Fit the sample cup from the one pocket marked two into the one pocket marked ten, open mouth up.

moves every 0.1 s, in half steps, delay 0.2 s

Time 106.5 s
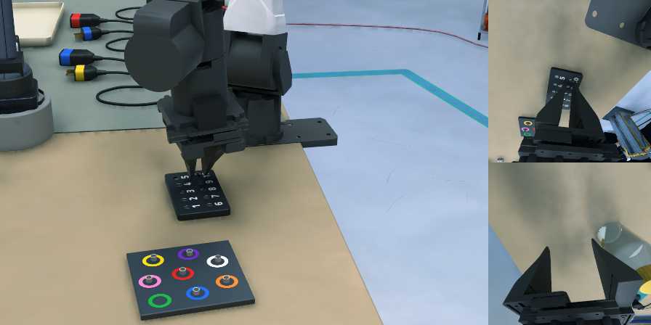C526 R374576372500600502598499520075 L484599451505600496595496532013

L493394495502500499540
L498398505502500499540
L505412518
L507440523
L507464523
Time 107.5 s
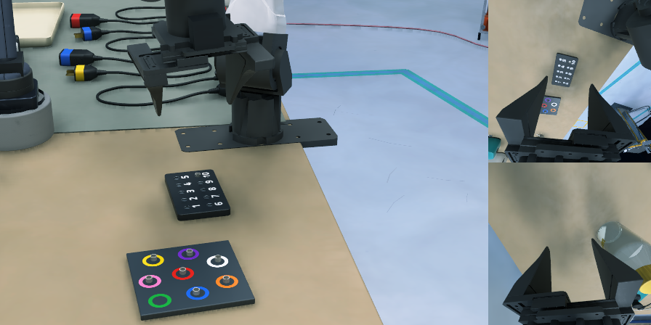C526 R374576372500600502598499520075 L484580451506600498595495532075

hold
hold
hold
hold
hold
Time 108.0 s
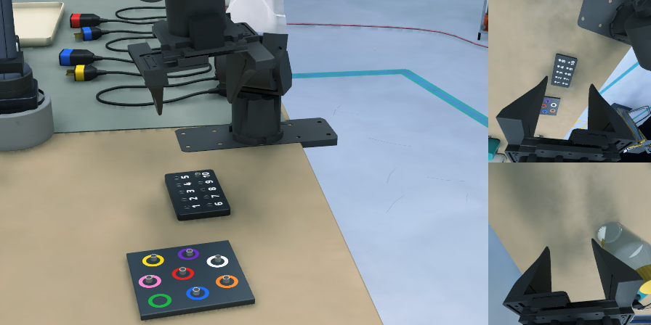C526 R374576372500600502598499520075 L484580451506600498595495532075

hold
hold
hold
hold
hold
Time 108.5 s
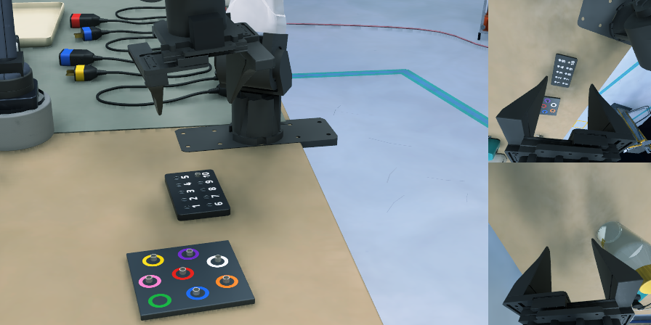C526 R374576372500600502598499520075 L484580451506600498595495532075

done
